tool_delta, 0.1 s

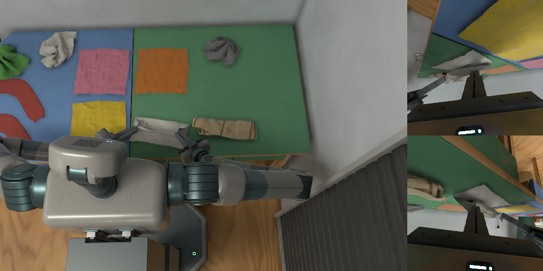R -101 1476 536, -51 51 69, -83 -9 -55, 2. L -296 1475 558, 62 49 61, -73 8 68, 2. Base. Camera 2357, 1 94 34, 100 -1 0

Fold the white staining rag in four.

R519506502500489494498 L517501502508490509499 B500500500
